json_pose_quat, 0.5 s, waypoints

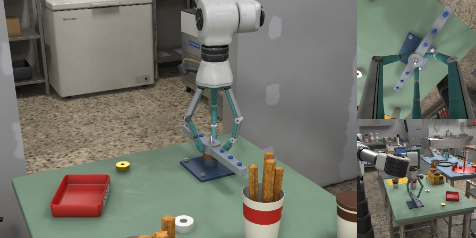R 415 -112 60, 0 0 -100, -99 -17 0, 46, tips 0 -30 200, 25 15 200, -24 14 200. Base. Camera 784 868 522, -26 -90 -36, -96 28 -1
{"arm": {"position": [0.415, -0.112, 0.060], "rotation": [0.000, -0.763, 0.646, -0.001], "gripper": 0.046, "thumb": [0.000, -0.030, 0.200], "index": [0.025, 0.015, 0.200], "middle": [-0.024, 0.014, 0.200]}, "base": [0.000, 0.000, 0.000]}

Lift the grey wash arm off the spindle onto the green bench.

{"arm": {"position": [0.415, -0.112, 0.068], "gripper": 0.022, "thumb": [0.000, -0.012, 0.195], "index": [0.010, 0.002, 0.195], "middle": [-0.009, 0.002, 0.195]}}
